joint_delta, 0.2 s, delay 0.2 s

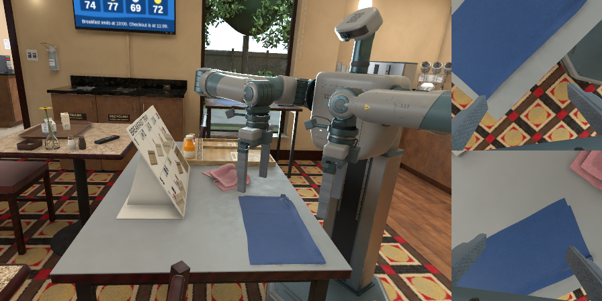R joints 95 15 -91 104 -85 89 -24, 534 17 108, -1 1 -100, -92 -38 0, 127. L joints 100 52 -95 133 96 -87 13, 450 228 107, 1 -1 -100, -93 -38 -1, 127. Torso joints 616. Base. Camera 1070 623 448, -55 -78 -30, -82 57 5

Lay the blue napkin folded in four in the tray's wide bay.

R501473517399526505241500 L515462517524508520751500 B500500500
